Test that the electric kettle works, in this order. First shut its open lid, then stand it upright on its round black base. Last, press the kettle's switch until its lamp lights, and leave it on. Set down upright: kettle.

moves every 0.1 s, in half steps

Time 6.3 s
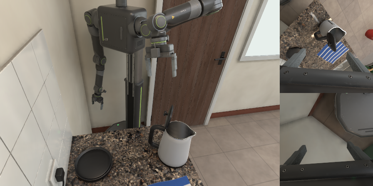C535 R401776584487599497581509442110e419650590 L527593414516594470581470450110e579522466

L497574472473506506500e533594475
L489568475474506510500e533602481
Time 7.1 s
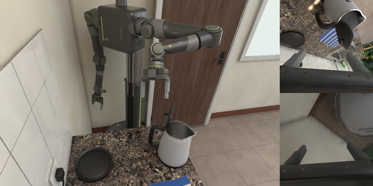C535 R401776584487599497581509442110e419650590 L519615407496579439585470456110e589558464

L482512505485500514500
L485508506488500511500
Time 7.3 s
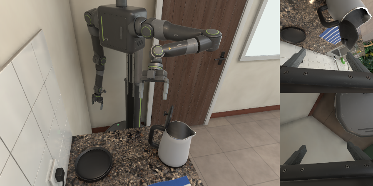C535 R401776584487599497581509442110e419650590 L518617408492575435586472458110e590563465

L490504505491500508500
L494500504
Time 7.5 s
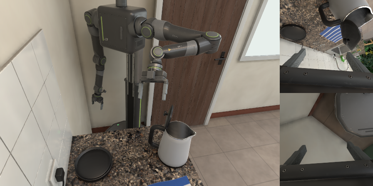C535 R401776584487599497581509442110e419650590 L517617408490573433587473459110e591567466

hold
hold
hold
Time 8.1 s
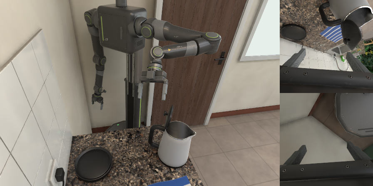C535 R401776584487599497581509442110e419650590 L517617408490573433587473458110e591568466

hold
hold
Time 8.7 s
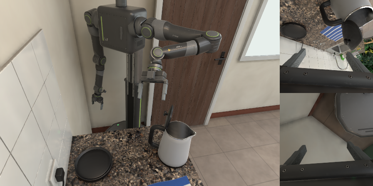C535 R401776584487599497581509442110e419650590 L517618408488570430588475460110e592566467

L498516512481496519500
L502518513478496522500
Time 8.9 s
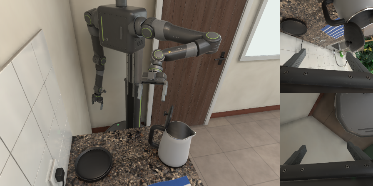C535 R401776584487599497581509442110e419650590 L516620409484565425590479463101e594570471

L506516513477496524460
L511516510481496521460
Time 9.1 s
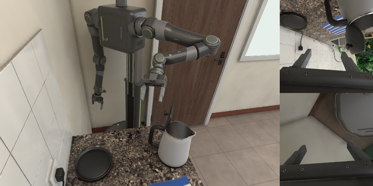C535 R401776584487599497581509442110e419650590 L517622410480556420593484466073e596575476

L515514507481496519460
L519512506482496517460
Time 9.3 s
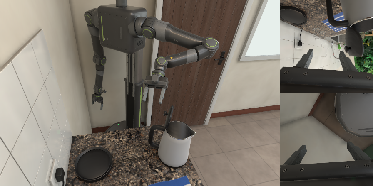C535 R401776584487599497581509442110e419650590 L518623411478551417594488467070e597580482

L523512506484496518460
L527514502484498518460
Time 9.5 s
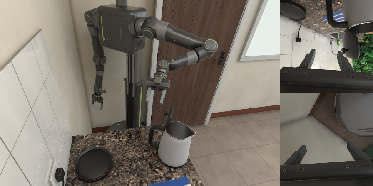C535 R401776584487599497581509442110e419650590 L521625411476544413595492470059e599582487

L528514497484498518460
L533512477487498513463
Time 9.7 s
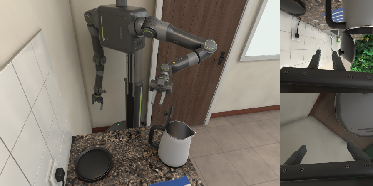C535 R401776584487599496581509442110e419650590 L525627411473535410596498471030e600584493

L535508457492498506500
L538504454
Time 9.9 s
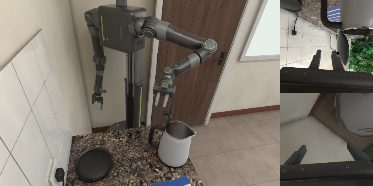C535 R401776584487599496581509442110e419650590 L529628406473531409596500472020e600583492

L542500461
L546498475500500500500
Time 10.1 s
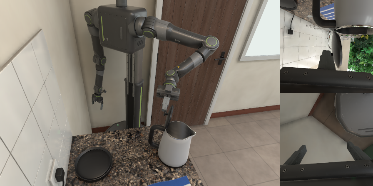C535 R401776584487599497581509442110e419650590 L534629401473531409596500472000e600577489

L552498483
L557508487
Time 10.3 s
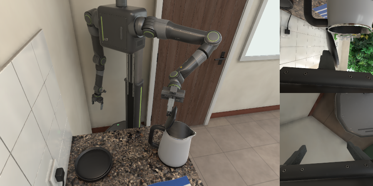C535 R401776584487599497581509442110e418650590 L538629399473531409596500472000e600568485

L559518488
L560526490
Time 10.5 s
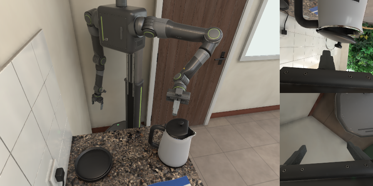C535 R401776584487599496581509442110e418650590 L546631397473531409596500471000e600566485

L554530495
L539532498
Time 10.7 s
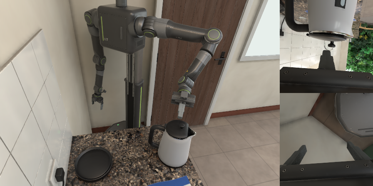C535 R401776584487599497581509442110e419650590 L551634396473531409596500472000e601568488

L521530499
L510528501
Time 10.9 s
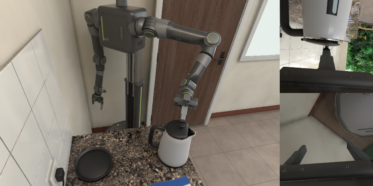C535 R401776584487599497581509442110e419650590 L555639396473531409596500472000e602574491

L503526503
L499524502
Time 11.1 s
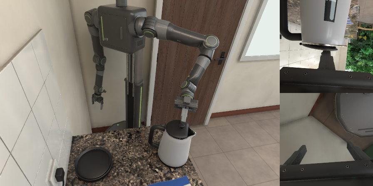C535 R401776584487599496581509442110e418650590 L556641396473531409596500472000e601579494

L499524502
L501522503
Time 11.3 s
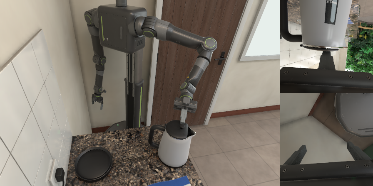C535 R401776584487599496581509442110e418650590 L555642396473529408596500472000e601583495

hold
hold
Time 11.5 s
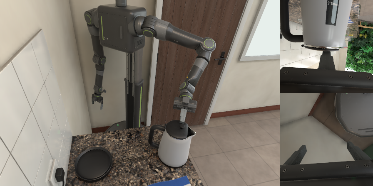C535 R401776585487599496581508442110e418650590 L555642397473528408596499472000e601584496

hold
L504504493
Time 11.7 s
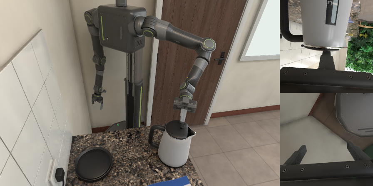C535 R401776585487599496581509442110e418650590 L555642397473528408596500472000e601584496

L504488495507500498540
L494464498506500496540
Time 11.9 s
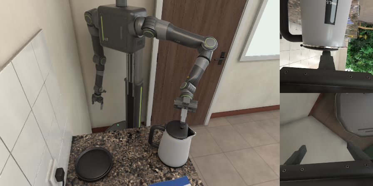C535 R401776584487599496581509442110e419650590 L555642396473530408596500472000e601580494

L481452513502502492540
L453470535499504483540
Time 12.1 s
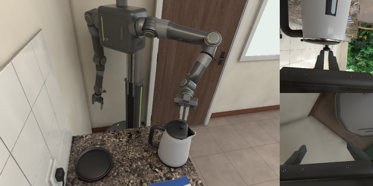C535 R402776584487599497581509442110e419650590 L554637396473532409596498471018e601570489

L431496551498506474540
L423510557499508470540
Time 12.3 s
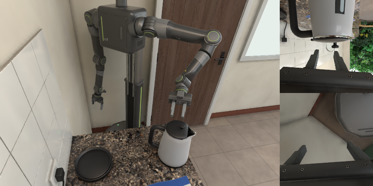C535 R401776584487599497581509442110e418650590 L546636401475534409594488469046e602572491

L422516552497508470529
L427530543498508468500
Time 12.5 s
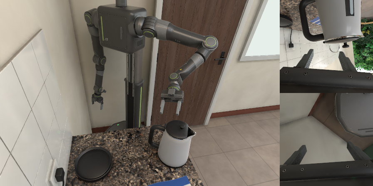C535 R401776584487599496581509442110e418650590 L540637406476536410592480467068e601584497

L435542531499510466500
L444558516499510466500
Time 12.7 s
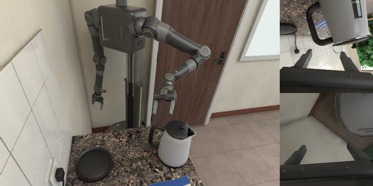C535 R401776584487599496581509442110e419650590 L531643411478538410587466464075e596601505

L455574502498510468500
L467578491499510470500
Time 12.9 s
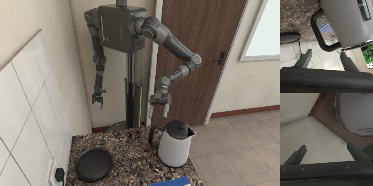C535 R401776584487599496581509442110e419650590 L526651411480540411581456462075e587616511

L479572487499508477500
L487554487499504483500
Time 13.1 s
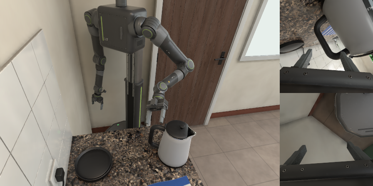C535 R401776584487599496581509442110e419650590 L523659409481541411576449460075e580625514

L492536491500502487500
L497518497500502494500
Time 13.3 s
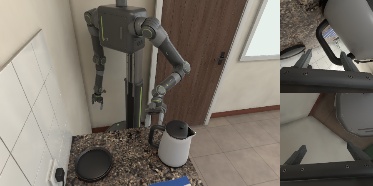C535 R401776584487599497581509442110e419650590 L522664408482542411573445459075e576629514

hold
hold
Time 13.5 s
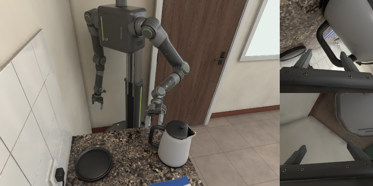C535 R401776584487599497581509442110e419650590 L522664408482542411572444459075e575629514

hold
L496506486
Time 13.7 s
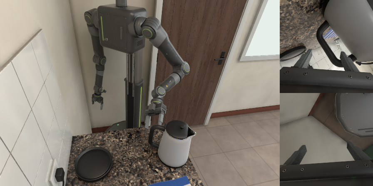C535 R401776584487599496581509442110e419650590 L522664408482542411572444459075e575629514

L493514468
L490520455
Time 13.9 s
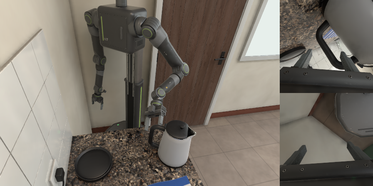C535 R401776584487599496581509442110e419650590 L522666404482542411572444459075e573630511

L488524448501500498492
L488524448499502497500
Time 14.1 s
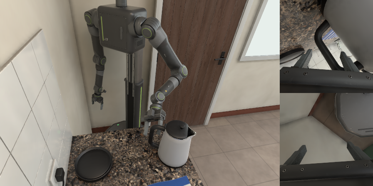C535 R401776584487599496581509442110e419650590 L521668400482542411572444459075e570633507

L490520453498504493500
L494510473497508484500
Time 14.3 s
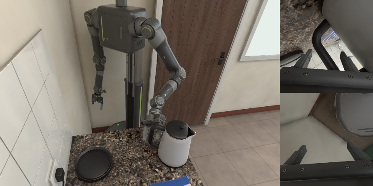C535 R401776584487599497581509442110e419650590 L519672392482542411570442458068e567635502

L498500493495512475500
L501494504496512473500
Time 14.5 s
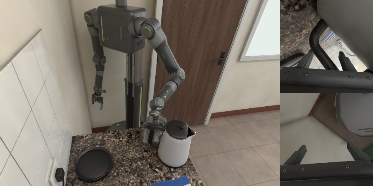C535 R401776584487599497581509442110e419650590 L519672391482542411563435456067e566635501

L501494504495512475500
L501496504495510482500
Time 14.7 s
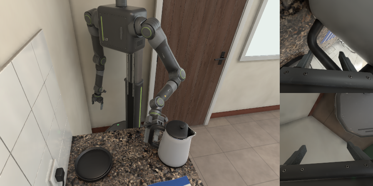C535 R401776584487599496581509442110e419650590 L519671391481542411555430455068e567635501

L501498503496506486500
L502496501497502489500
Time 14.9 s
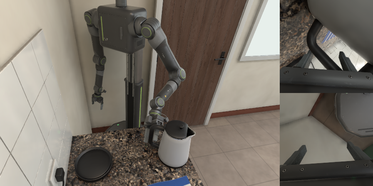C535 R401776584487599497581509442110e419650590 L519672391480542412551428454069e567634501

hold
hold
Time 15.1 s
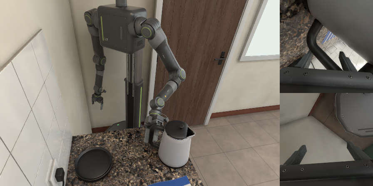C535 R401776584487599497581509442110e419650590 L519672391481543412551427454069e567634501

hold
L501482503
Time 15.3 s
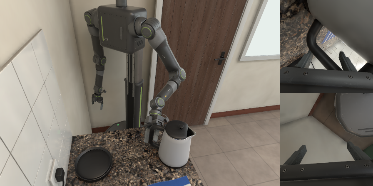C535 R401776584487599497581509442110e419650590 L519672391481543412551427454069e567634501

L499468504
L488452505496504492500
